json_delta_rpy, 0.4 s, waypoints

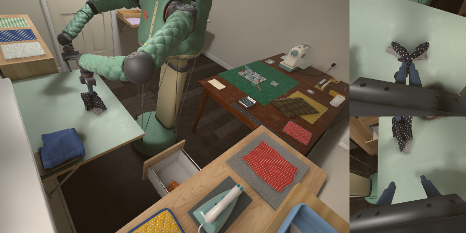R 604 -220 929, 0 68 -73, 100 1 0, 66. L 608 73 931, 1 0 -100, -1 100 0, 9. Base. Camera 837 1038 1663, -53 -50 -69, -78 61 16

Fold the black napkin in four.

{"right": {"position": {"x": 0.1, "y": -0.2, "z": -0.2}}, "left": {"position": {"x": -2.5, "y": -0.2, "z": -1.2}, "rotation": {"roll": 0.1, "pitch": 0.1, "yaw": 0.0}, "grip": 0.05}}
